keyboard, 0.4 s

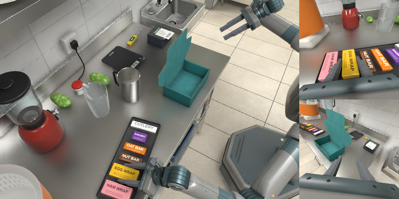R 384 762 1031, -80 59 -8, -10 0 100, 59. L -116 943 346, -79 55 27, 32 0 95, 57. Base. Camera 968, -1 79 61, 100 1 0

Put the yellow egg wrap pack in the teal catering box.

L> a1 x5
